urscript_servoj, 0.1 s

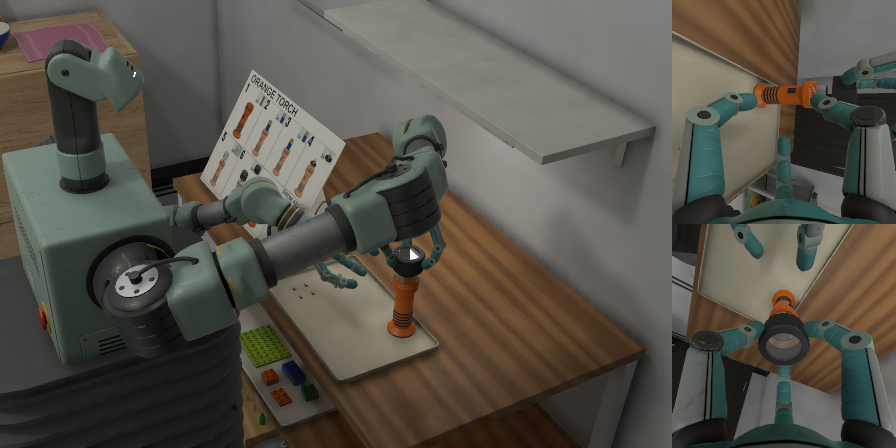R joints 106 10 -111 72 -97 93 -152, 573 -41 179, 0 0 -100, 100 1 0, 52, tips 0 -33 146, 29 16 146, -30 17 146. L joints 24 30 -31 118 -143 60 -7, 527 48 107, 56 -74 -38, 47 -10 88, 68, tips 0 42 147, 36 -21 146, -36 -21 147. Torso joints 308. Base. Camera -176 -1074 1079, 42 72 -55, 88 -48 3
servoj([1.8565, 0.1821, -1.9448, 1.2614, -1.6877, 1.6252, -2.6522]) # right
rq_move(163) # right
set_thumb([0.000, -0.033, 0.146]) # right
set_index([0.029, 0.016, 0.146]) # right
set_middle([-0.030, 0.017, 0.146]) # right
servoj([0.4242, 0.5279, -0.5334, 2.0525, -2.4998, 1.0438, -0.1262]) # left
rq_move(134) # left
set_thumb([0.000, 0.042, 0.147]) # left
set_index([0.036, -0.021, 0.146]) # left
set_middle([-0.036, -0.021, 0.147]) # left
set_torso([0.308])
set_base([0.000, 0.000, 0.0000])

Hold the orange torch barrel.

rq_move(189) # right
set_thumb([0.000, -0.017, 0.141]) # right
set_index([0.010, 0.005, 0.139]) # right
set_middle([-0.010, 0.004, 0.139]) # right
servoj([0.3862, 0.4272, -0.5151, 1.9180, -2.3833, 0.9464, -0.1412]) # left
set_index([0.037, -0.021, 0.146]) # left
set_middle([-0.037, -0.021, 0.147]) # left
set_base([0.000, 0.000, -0.0001])
